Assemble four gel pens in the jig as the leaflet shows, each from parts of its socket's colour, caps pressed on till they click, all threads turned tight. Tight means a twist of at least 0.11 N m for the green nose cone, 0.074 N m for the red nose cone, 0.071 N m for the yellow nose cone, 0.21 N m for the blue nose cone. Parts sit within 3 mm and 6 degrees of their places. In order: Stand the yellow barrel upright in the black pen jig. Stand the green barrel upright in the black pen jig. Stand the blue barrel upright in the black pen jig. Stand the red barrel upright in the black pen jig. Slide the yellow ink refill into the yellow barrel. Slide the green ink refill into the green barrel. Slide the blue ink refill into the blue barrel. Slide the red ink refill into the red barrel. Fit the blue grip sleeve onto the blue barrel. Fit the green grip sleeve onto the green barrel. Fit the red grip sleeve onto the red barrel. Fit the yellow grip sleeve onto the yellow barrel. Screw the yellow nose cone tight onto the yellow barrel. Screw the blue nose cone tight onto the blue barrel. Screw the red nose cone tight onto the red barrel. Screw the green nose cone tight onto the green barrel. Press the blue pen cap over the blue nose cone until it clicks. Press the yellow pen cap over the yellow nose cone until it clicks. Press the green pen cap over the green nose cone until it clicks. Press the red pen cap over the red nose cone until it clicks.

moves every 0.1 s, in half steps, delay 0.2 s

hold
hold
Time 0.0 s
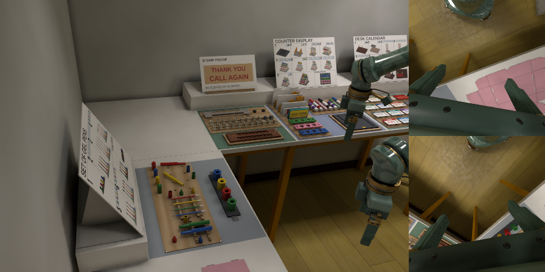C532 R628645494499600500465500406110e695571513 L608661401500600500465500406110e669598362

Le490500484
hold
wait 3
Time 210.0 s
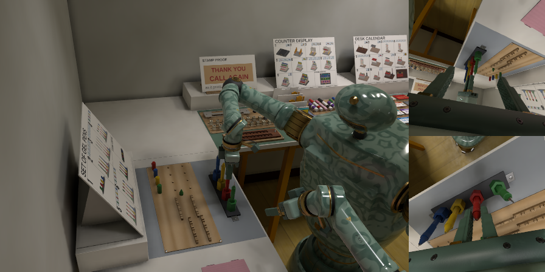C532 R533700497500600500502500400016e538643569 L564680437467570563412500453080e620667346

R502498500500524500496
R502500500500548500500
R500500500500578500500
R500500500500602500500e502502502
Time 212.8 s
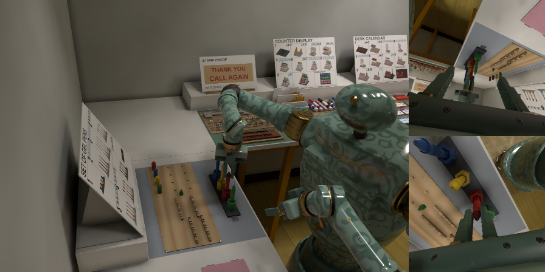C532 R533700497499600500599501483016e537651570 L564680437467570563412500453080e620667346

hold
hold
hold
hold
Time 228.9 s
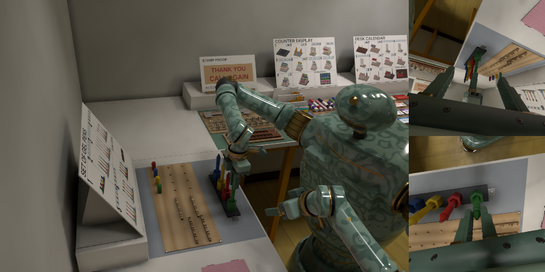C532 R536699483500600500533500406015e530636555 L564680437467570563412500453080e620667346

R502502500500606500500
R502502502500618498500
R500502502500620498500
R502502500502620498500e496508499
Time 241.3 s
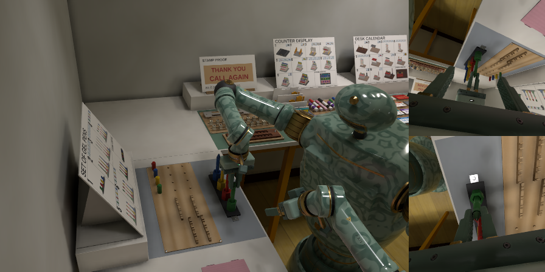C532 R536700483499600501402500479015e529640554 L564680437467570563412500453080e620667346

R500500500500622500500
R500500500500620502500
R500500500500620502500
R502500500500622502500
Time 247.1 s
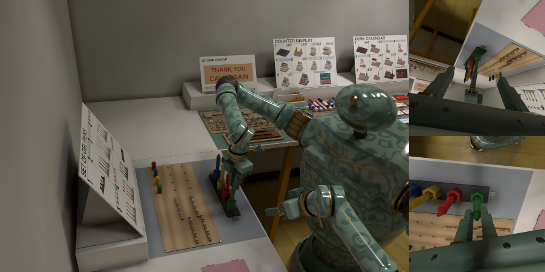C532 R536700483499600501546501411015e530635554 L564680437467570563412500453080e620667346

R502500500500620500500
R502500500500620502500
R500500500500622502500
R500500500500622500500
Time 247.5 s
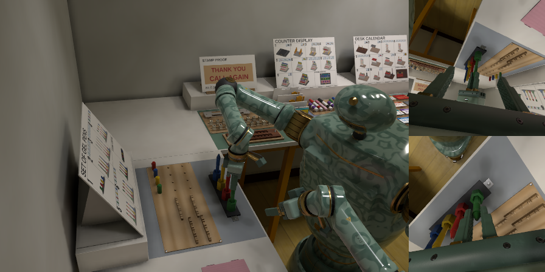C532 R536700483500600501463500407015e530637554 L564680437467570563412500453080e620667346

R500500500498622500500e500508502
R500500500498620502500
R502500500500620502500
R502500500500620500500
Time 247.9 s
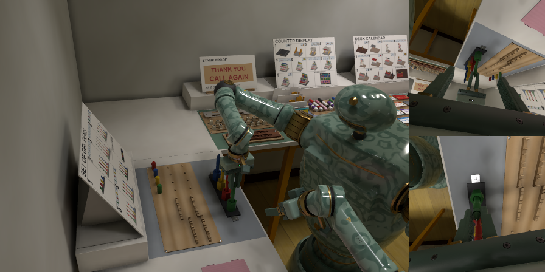C532 R536700483500600500405500470015e529640554 L564680437467570563412500453080e620667346

R500500500500620500500
R500500500500620500500
R502500500500622500500e498512500
R502500500500622500500
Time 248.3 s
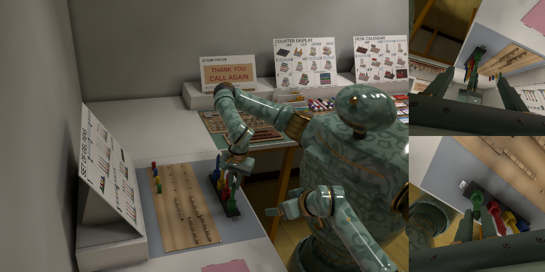C532 R536700483500600500415499553015e529643555 L564680437467570563412500453080e620667346

R502500500500620500500
R502500500500620500500
R500500500500620500500e498512500
R500500500500620500500
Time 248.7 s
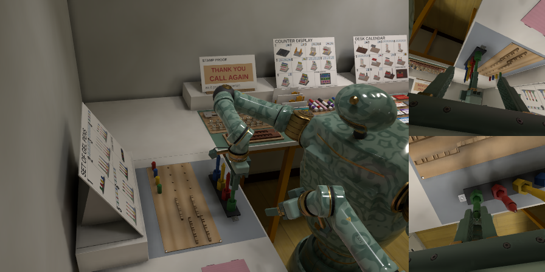C532 R536700483500600500487500599015e528646555 L564680437467570563412500453080e620667346

R502500500500620500500
R502500500500622500500
R500500500500622500500e498512498
R500500500500618500500
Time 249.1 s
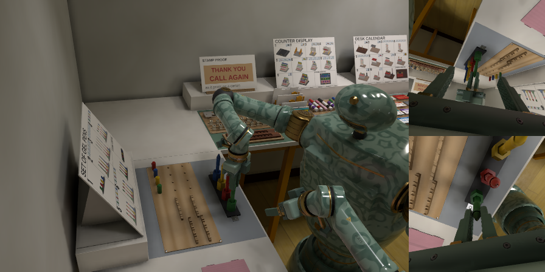C532 R536700483500600500567500574015e528649555 L564680437467570563412500453080e620667346

R500500500500598500500
R502500500500570500500
R502500500500538500500
R502500500500514500500
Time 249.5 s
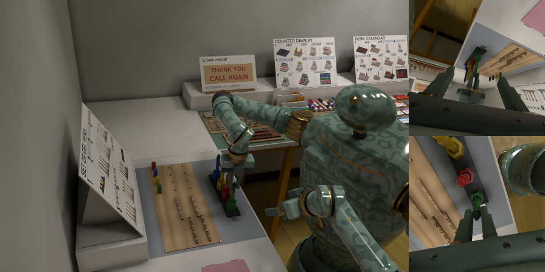C532 R536700483500600500600500502016e527651554 L564680437467570563412500453080e620667346

hold
hold
hold
R500500500500488500500
R500500500500476500500
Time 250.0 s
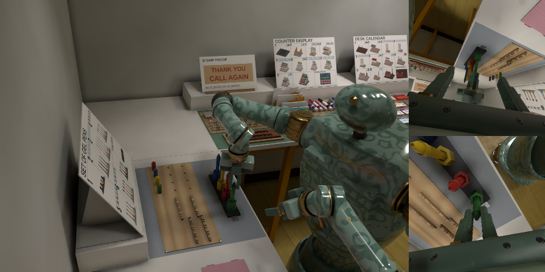C532 R536700483499600500599501486015e527652554 L564680437467570563412500453080e620667346

R502500500500470500500
R502500500498472500500
R502500502498482500500
R500500502500494500510
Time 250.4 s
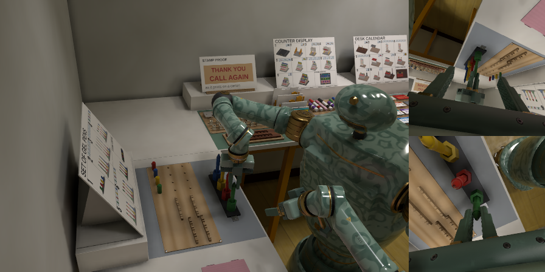C532 R536701483500600500600500499015e527652554 L564680437467570563412500453080e620667346

hold
R500500500500500500500
hold
R502496500
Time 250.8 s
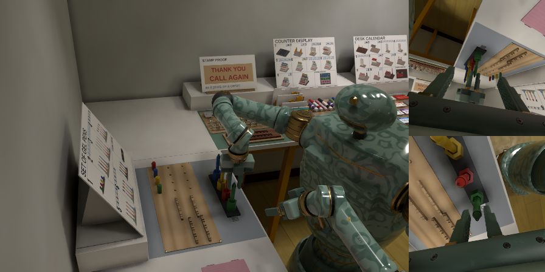C532 R536701483500600500600500507025e527652555 L564680437467570563412500453080e620667346

R502482500
R500466500
R493452503500494500500
R484448510500486500500
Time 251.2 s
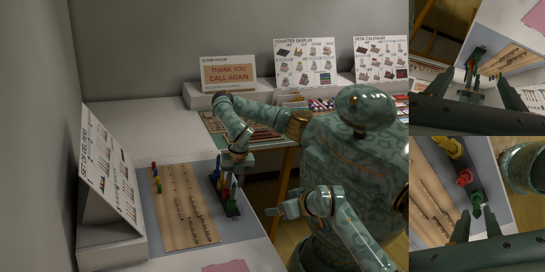C532 R536698483500600500600500507025e528651555 L564680437467570563412500453080e620667346

R460468524500472500500
R435494541500456500500e524488540
R415516552500444500500
R407526557500438502500
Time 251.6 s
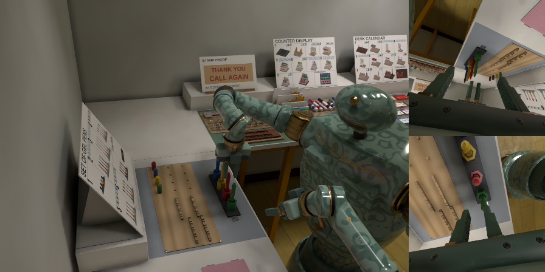C532 R530691486500600499598500522025e529647557 L564680437467570563412500453080e620667346

R404530560502434502500
R402530562502434502500
R402530560502434502500
R402530560500434502500
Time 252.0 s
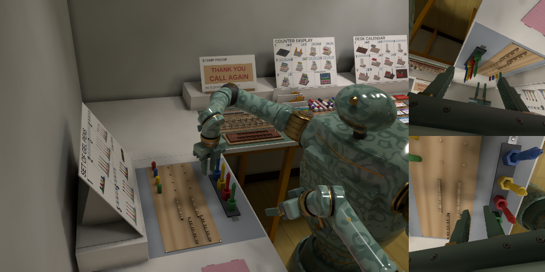C532 R511696498501600499578500563025e534648566 L564680437467570563412500453080e620667346

R404530560500434502500
R402530560501434504500
R402530560501434504500
R402530560502432502500
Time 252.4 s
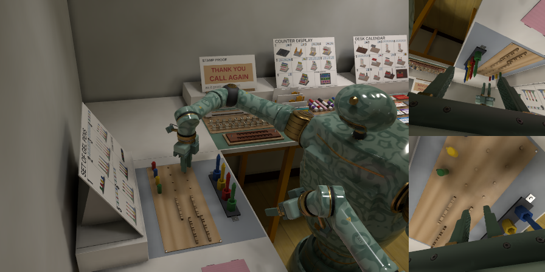C532 R491702510501600499541500591025e535649567 L564680437467570563412500453080e620667346

R402532560500434502500
R407532557500436502500
R429536544501452504500
R455538528501470504500
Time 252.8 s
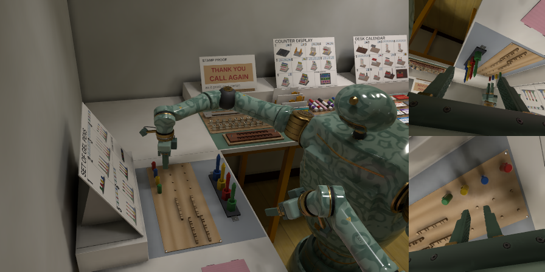C532 R470708523501600499494501600025e532650562 L564680437467570563412500453080e620667346

R480528513502484502500
R493510505502494502500
hold
hold
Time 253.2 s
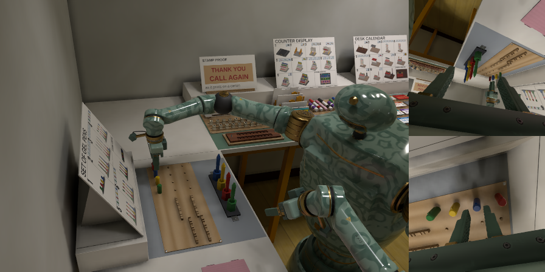C532 R462715528501600500474500597025e528653556 L564680437467570563412500453080e620667346

hold
R500516500e499500494 Le506494503
R498534500
R500540500
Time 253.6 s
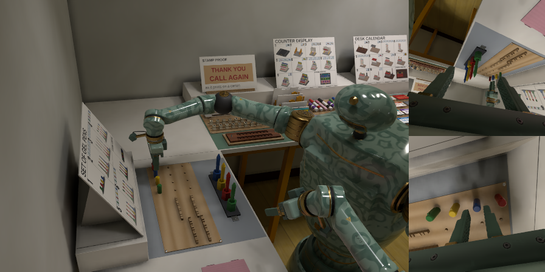C532 R462715528500600500474500597025e528653556 L564680437467570563412500453080e620667346

R500538500
R500524498
R502512500
hold
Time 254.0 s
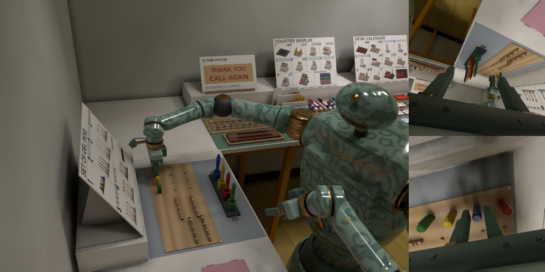C532 R461723527500600500474500597025e528655554 L564680437467570563412500453080e621667347

hold
hold
R500498500500500502475
hold
hold
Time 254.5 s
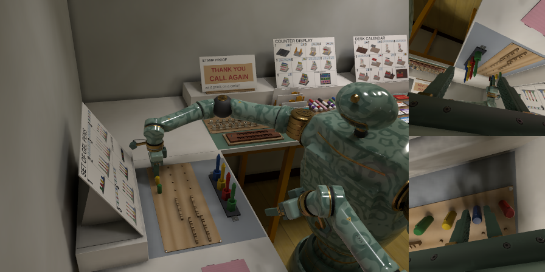C532 R461724528500600500474500597025e528656554 L564680437467570563412500453080e621666347

hold
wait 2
R502484500
R504466501500502500500
R514446500500510500500
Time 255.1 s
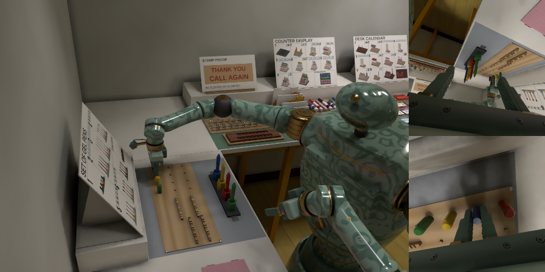C532 R461724528499600500474500597015e528656555 L564680437467570563412500453080e621666347

R530436501498522498500
R559436499498540498500
R585442499500558498500
R600446497500568498500
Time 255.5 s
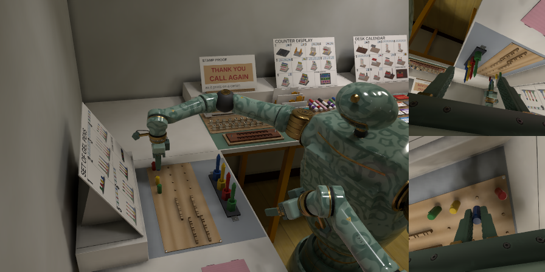C532 R466712528499600500485500599015e530652559 L564680437467570563412500453080e621666347

R604446497498572498500
R606446498498572498500
R606446498501572496500
R606448498501574496500
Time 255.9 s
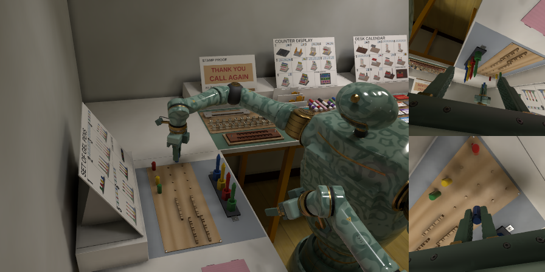C532 R486701527498600499533501594015e540650573 L564680437467570563412500453080e621667347

R606448496501574496500
R606448498499572496500
R604450497498570498500
R589466497500562498500
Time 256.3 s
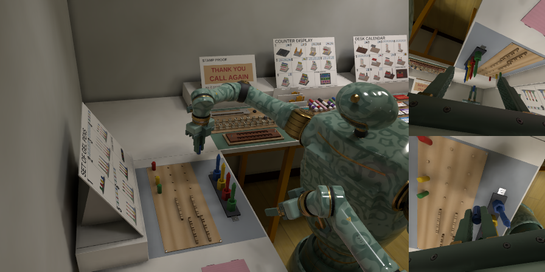C532 R507690527498600500576501565015e550651582 L564680437467570563412500453080e621667347

R571486499501550496500
R543512498501530496500
R516528500
R504524501
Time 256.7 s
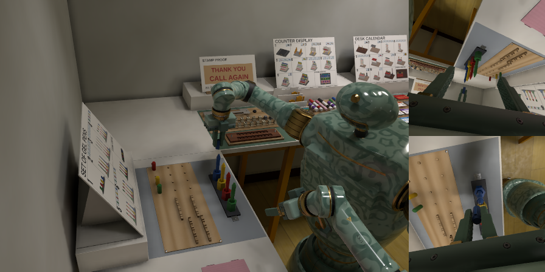C532 R524685526499600500596501529015e556653587 L564680437467570563412500453080e621666347

hold
hold
hold
R500504500
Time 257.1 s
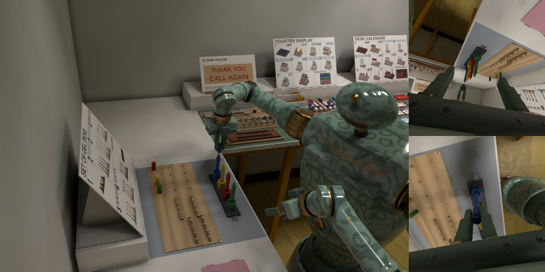C532 R525689526500600500596500527015e558654588 L564680437467570563412500453080e621666347

R498510500498502502500
R500518502
R500522502
R500524500
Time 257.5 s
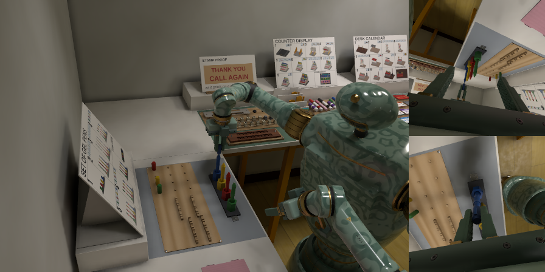C532 R525690526499600499596501527015e558654588 L564680437467570563412500453080e621666347

R500522500
R502518500
R502514500
R500514500
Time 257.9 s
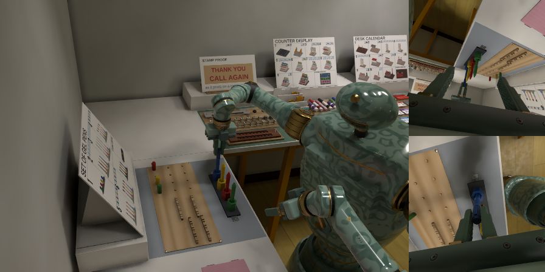C532 R525695526499600499596501527015e559655589 L564680437467570563412500453080e621666347

R500516500
hold
R500516502
R500512502
R500508502
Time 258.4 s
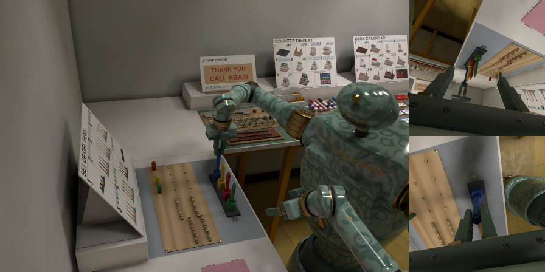C532 R525695526499600500596501527015e559655589 L565680437467570563412500453080e621667347

R500500502
R500494500
R500492500500500500500
R500492500
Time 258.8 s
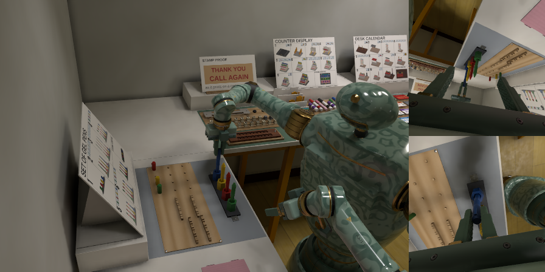C532 R525695527499600500596501527015e559655589 L564680437467570563412500453080e621667347

R500494500
hold
hold
hold
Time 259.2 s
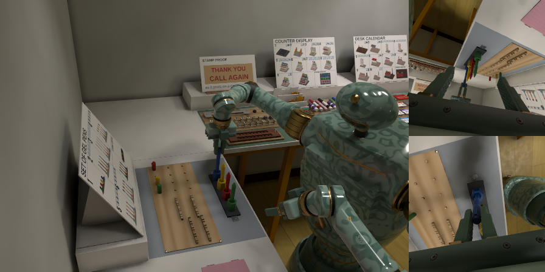C532 R525694527499600500596501527015e559655589 L564680437467570563412500453080e621666347

R500504500
R500508500500500500510
R502508500
hold
hold
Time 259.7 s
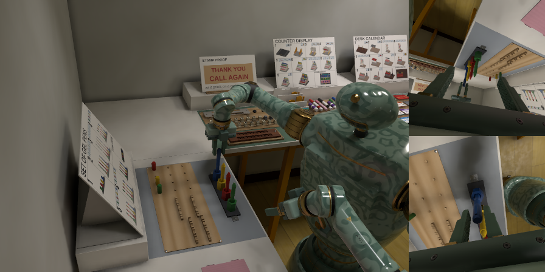C532 R525695526500600500596500527025e559655589 L564680437467570563412500453080e621666347

R500496500
R500484500
R500470500
R502450500
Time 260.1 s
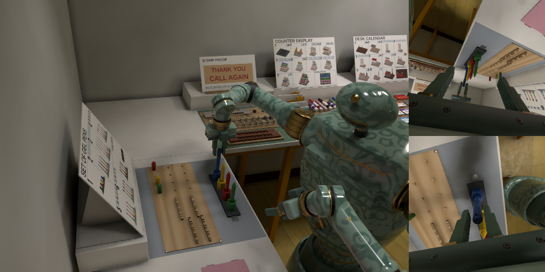C532 R525695526500600500596500527025e559655589 L564680437467570563412500453080e621666347

R500438500500498500500
R490442497500492500500
R479456495500484500500
R460480494500472500500
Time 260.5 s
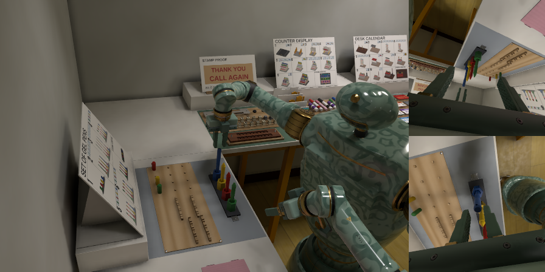C532 R525684526499600500596501528025e557653587 L564680437467570563412500453080e621666347

R447502492500460500500
R429526487502446500500e467488477
R417542486502438500500e464488472
R409552484500432502500e462488468 Le500500500
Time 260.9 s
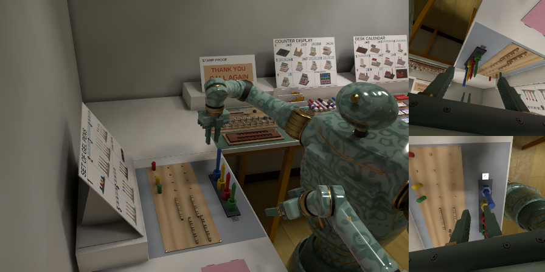C532 R515681525500600499587501549025e552651584 L564680437467570563412500453080e621666347

R407556484500430502500
R405554484499430504500
R407554484500430502500
R407554484500430502500
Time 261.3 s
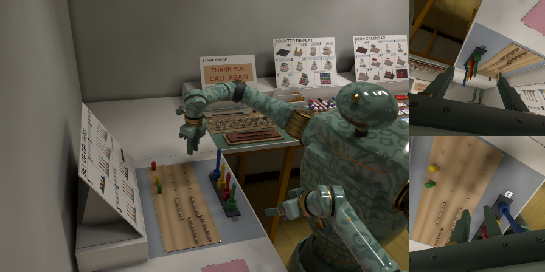C532 R496692521501600500554499584025e544648577 L564680437467570563412500453080e621666347

R407556484499430504500
R407556484499432504500
R411554485499434504500
R435554490499450504500
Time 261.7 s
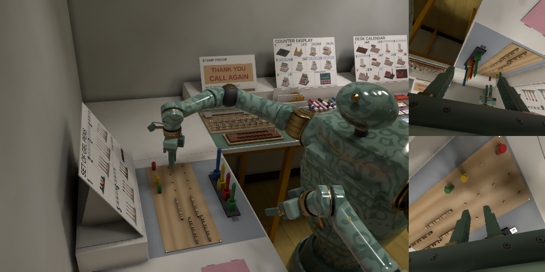C532 R477703518501600500506500600025e534649565 L564680437467570563412500453080e621666347

R460550494500470502500
R482530499500486502500
hold
R500500500
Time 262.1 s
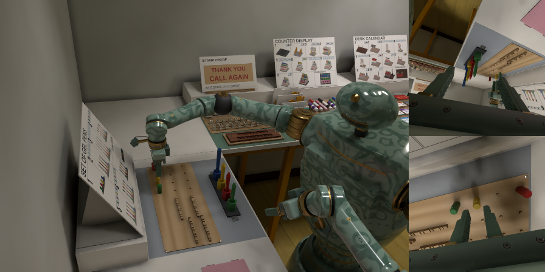C532 R465714515501600500475500597025e527652553 L564680437467570563412500453080e621666347

hold
R502502500
R502516500
R502532500500502502500
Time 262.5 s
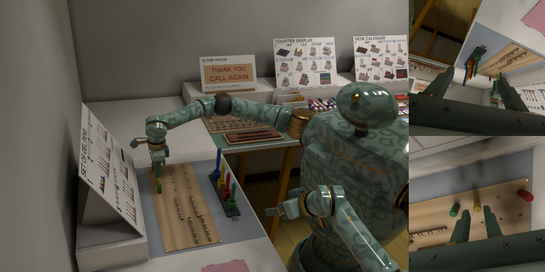C532 R465714515500600500474500597025e527652552 L564680437467570563412500453080e621666347

R500538500
R500536502
R500524500
R502514500
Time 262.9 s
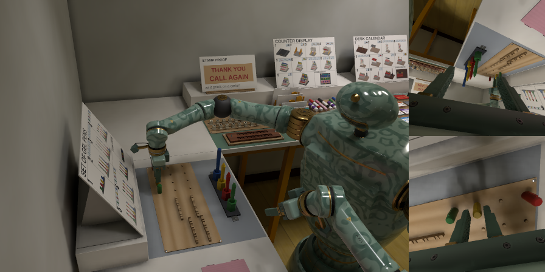C532 R465721515499600500475500597025e527655552 L564680437467570563412500453080e621666347

hold
hold
R500498500
R500498500500500500475
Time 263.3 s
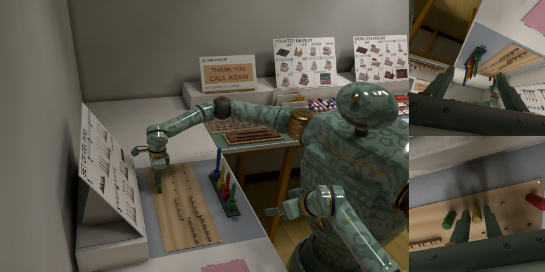C532 R465724516499600500475500597025e527657552 L564680437467570563412500453080e621666347

hold
hold
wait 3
R502484500
R504466501
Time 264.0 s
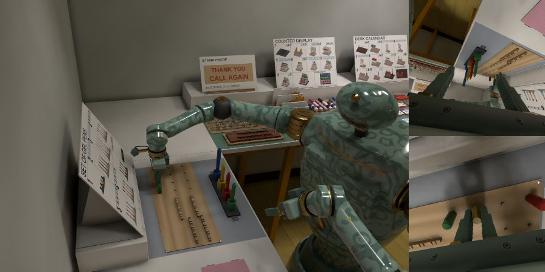C532 R465724516499600500475500597015e527657552 L564680437467570563412500453080e621666347

R514446500500508500500
R531436499500520500500
R559436497500542500500
R586442495498560498500
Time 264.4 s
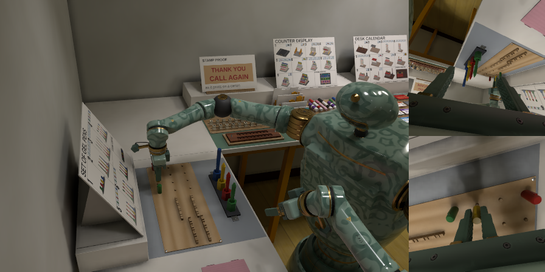C532 R466718515499600500477500597015e527654554 L564680437467570563412500453080e621666347

R602446495498568498500
R606448494499570496500
R606448494501572496500
R606448494501574496500
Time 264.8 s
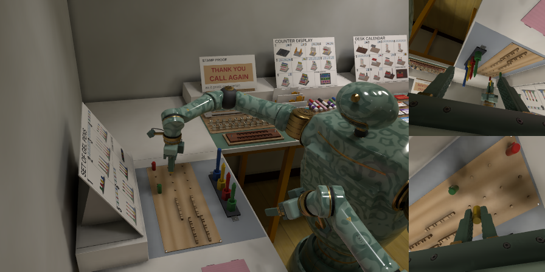C532 R481705515498600499514501599015e534650566 L564680437467570563412500453080e621666347

R606448494499574496500
R606446494498572498500
R606446494500572498500
R602450493501572496500
